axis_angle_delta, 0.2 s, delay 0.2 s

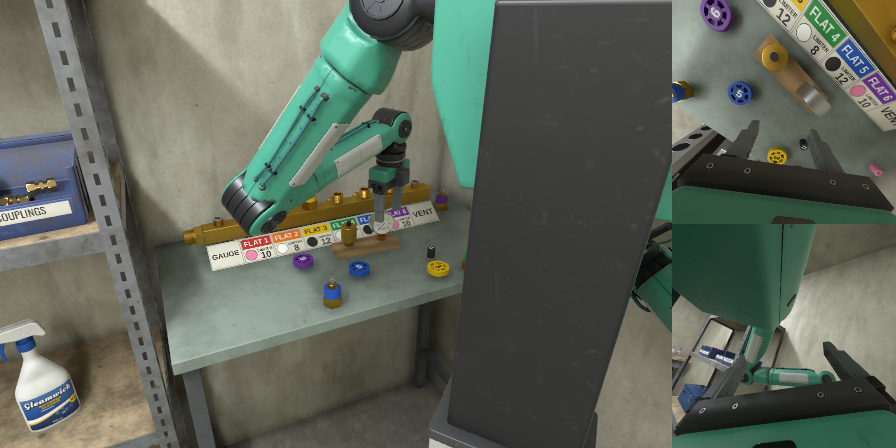R 158 25 331, -13 79 60, 90 -16 41, 110. L 362 382 131, 0 1 -100, 99 -13 0, 70. Base. Camera -581 -16 609, 77 45 -45, 49 -87 -2

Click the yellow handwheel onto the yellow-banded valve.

right position: 0.0 0.0 0.0; rotation: -0.95 -0.29 0.07 0.1
left position: -0.5 -7.0 -3.5; rotation: 0.00 0.01 1.00 17.6
base: 0.0 0.0 0.0
